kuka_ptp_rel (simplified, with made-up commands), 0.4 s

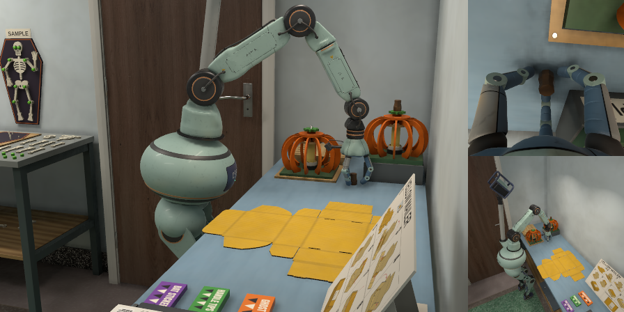R joints -6 42 102 -2 28 -47, 481 55 797, 0 0 -100, 57 82 0, 44, tips 0 -30 147, 26 15 146, -26 15 146. Torso joints 277. Base. Camera 368 -1723 1307, -17 96 -24, 99 17 -1

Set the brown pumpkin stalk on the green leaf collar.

GRIP(29.0)
SET_thumb({thumb_x 0.0, thumb_y 4.8, thumb_z 0.0})
SET_index({index_x -2.4, index_y -1.2, index_z 0.0})
SET_middle({middle_x 3.5, middle_y -1.8, middle_z 0.0})
